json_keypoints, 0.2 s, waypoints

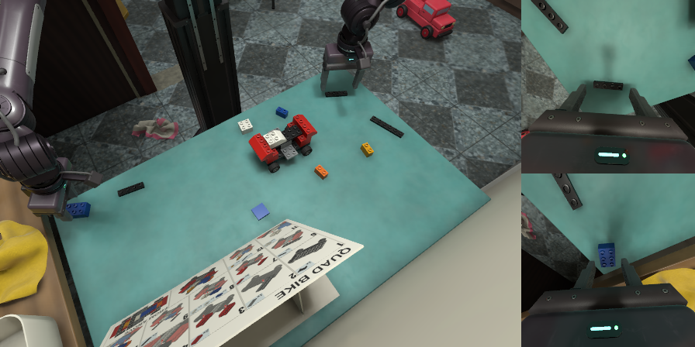R 201 -504 45, -12 -23 -97, 89 -45 0, 48. L 254 242 43, 1 0 -100, -49 -87 0, 80. Base. Camera 651 -261 644, -41 24 -88, 54 84 -2
{"right": {"points": [214.8, -477.3, 161.3, 170.4, -489.2, 45.4, 230.7, -519.6, 45.1]}, "left": {"points": [253.3, 242.0, 162.8, 229.2, 198.6, 42.6, 278.7, 285.9, 43.1]}, "base": [0.0, 0.0, 0.000]}

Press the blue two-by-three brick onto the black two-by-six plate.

{"right": {"points": [214.7, -477.2, 161.4, 170.3, -489.0, 45.5, 230.6, -519.4, 45.2]}, "left": {"points": [253.0, 242.7, 162.5, 228.9, 199.3, 42.3, 278.4, 286.6, 42.8]}}
